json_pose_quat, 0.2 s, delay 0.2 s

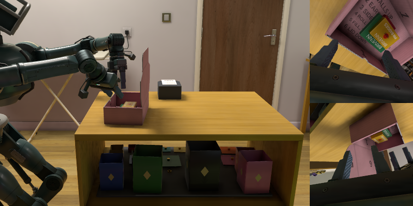R 569 -207 158, 32 64 -70, -90 44 0, 40. L 537 71 120, 8 -20 -98, 50 -84 21, 91. Base. Camera 791 -1368 483, -6 95 -29, 100 6 0
{"right": {"position": [0.569, -0.207, 0.158], "rotation": [0.331, -0.487, 0.782, 0.205], "gripper": 0.040}, "left": {"position": [0.537, 0.071, 0.120], "rotation": [0.106, 0.960, 0.260, 0.011], "gripper": 0.091}, "base": [0.000, 0.000, 0.000]}

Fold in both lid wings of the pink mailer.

{"right": {"position": [0.569, -0.207, 0.157], "rotation": [0.330, -0.488, 0.782, 0.204]}, "left": {"position": [0.529, 0.100, 0.126], "rotation": [0.158, 0.909, 0.384, -0.036], "gripper": 0.085}}
